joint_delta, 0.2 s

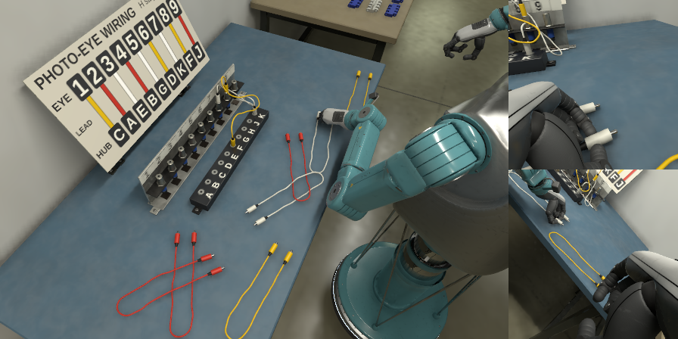R joints 51 90 -48 125 97 -52 -14, 387 -321 192, 0 0 -100, 70 72 0, 14, tips 17 26 106, 17 67 108, 6 44 74. L joints 25 12 -51 99 -20 -77 112, 507 51 -3, 41 -41 -82, -70 -71 0, 4, tips 18 -32 107, 18 -58 108, 7 -44 74. Torso joints 349. Base. Camera -135 737 909, 52 -29 -80, -50 -87 0

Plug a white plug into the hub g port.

R500500500500500500500499t500500500i500499500m500500499 L500500500499500501501497t501489494i502509494m500500498 B500500500
